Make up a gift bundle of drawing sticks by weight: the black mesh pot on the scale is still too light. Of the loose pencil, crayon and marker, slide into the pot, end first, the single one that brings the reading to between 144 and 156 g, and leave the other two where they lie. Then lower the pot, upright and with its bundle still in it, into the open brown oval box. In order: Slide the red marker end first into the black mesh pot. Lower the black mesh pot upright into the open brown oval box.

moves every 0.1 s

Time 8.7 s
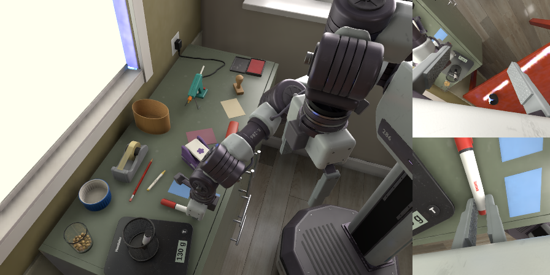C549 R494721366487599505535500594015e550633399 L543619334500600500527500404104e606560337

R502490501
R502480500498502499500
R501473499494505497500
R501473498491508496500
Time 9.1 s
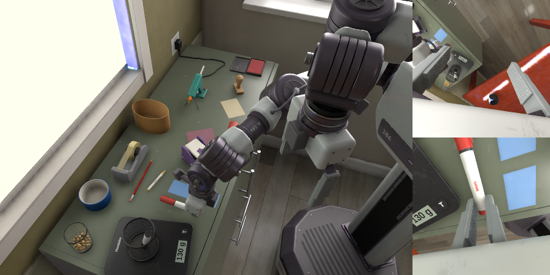C549 R494714365489599502538503592015e550629400 L543619334500600500527500404104e606560337

R500474496488511495500
R499476495487512494500e495488513
R499477494487512494500
R499477494487512495500
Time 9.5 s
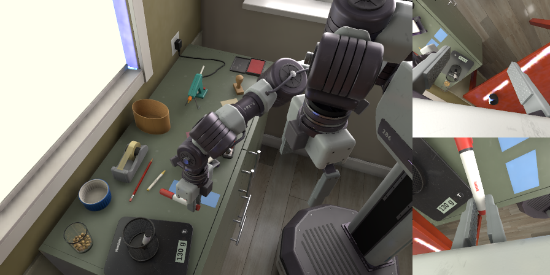C549 R493703362496599485554515583015e547623406 L543619335500600500527500404104e606560337

R497477493486513496500
R496477493486513495500
R496477492487513495500
R496477492487513496500
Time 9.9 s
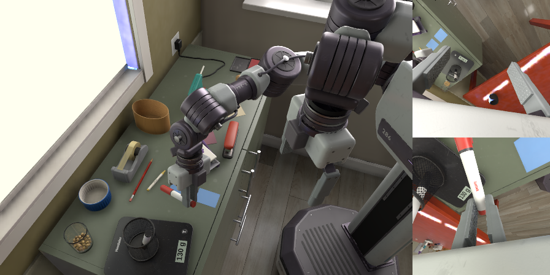C549 R490693359498594466570525566015e545620414 L543619335500600500527500404104e606560337

R495478492486512496500
R494478492486512496500
R494478491486512496500
R494478490486512496500
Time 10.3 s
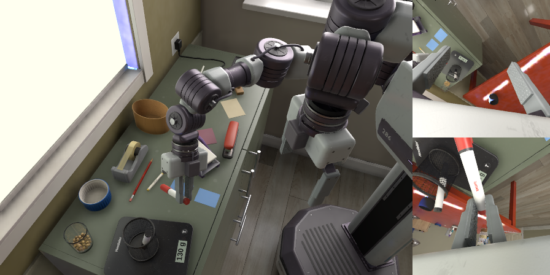C549 R487685355496587450581531549015e542621424 L543619335500600500527500404104e606560337

R494479490486512496500
R493479490485512496500
R493479490485511496500
R492479490485511497500
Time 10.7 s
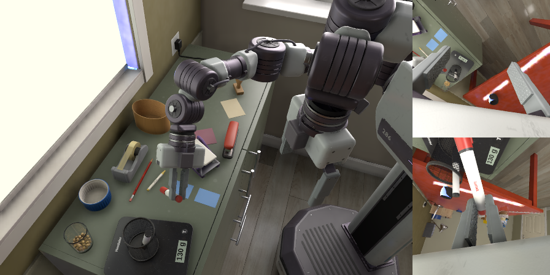C549 R482675350491573432591534524015e541625433 L543619335500600500527500404104e606560337

R491479489485511497500
R491480489484511496500
R491480489484510497500
R491481489484510497500
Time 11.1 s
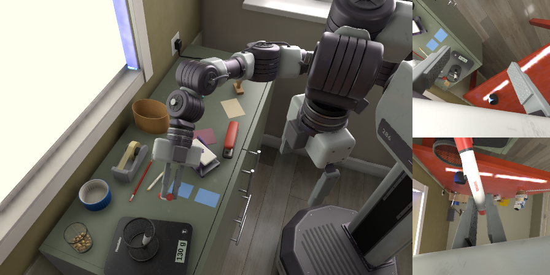C549 R478667346482557420595531501015e540633440 L543619335500600500527500404104e606560337

R491481488483509497500
R490482487483509497500
R490484487484508497500
R490485486484507498500
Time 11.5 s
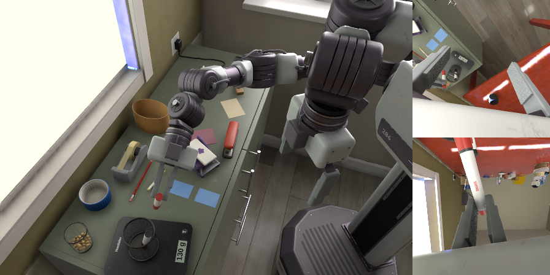C549 R473659341473538411595524482015e541642442 L543619335500600500527500404104e606560337

R489489485486506498500
R489493485489505498500
R491497487493503499500
R493501490
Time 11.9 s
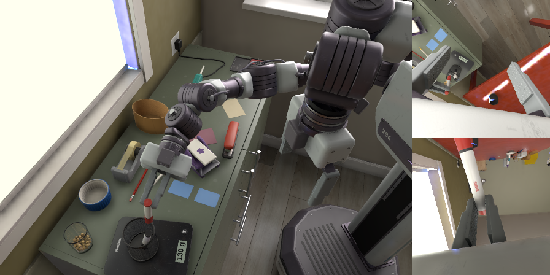C549 R468657334468524408594517472015e541647437 L543619335500600500527500404104e606560337

R497502494
hold
hold
hold
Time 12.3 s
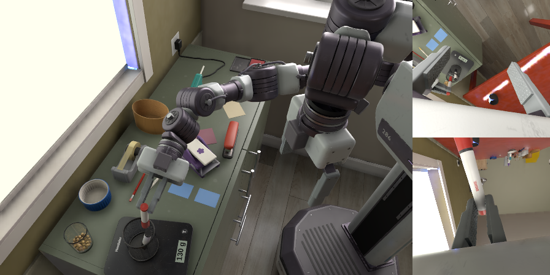C549 R466657333468523408594517471015e541647435 L543619335500600500527500404104e606560337

hold
hold
R502499499499500500500
R502499498
hold
